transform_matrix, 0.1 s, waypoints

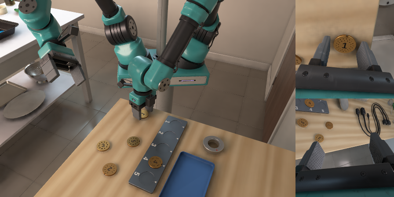R 563 -346 249, 77 41 -49, 64 -49 60, 94. L 469 -122 19, 1 -1 -100, -68 73 -1, 56. Camera 1143 -145 637, -77 5 -63, 6 100 0
right matrix: -0.010 0.636 0.771 0.563 0.773 -0.485 0.410 -0.346 0.635 0.600 -0.487 0.249; gripper: 0.094
left matrix: -0.729 -0.685 0.006 0.469 -0.685 0.729 -0.007 -0.122 0.001 -0.010 -1.000 0.019; gripper: 0.056

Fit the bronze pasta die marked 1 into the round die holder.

left matrix: -0.729 -0.684 0.011 0.469 -0.684 0.729 -0.010 -0.122 -0.001 -0.015 -1.000 0.014
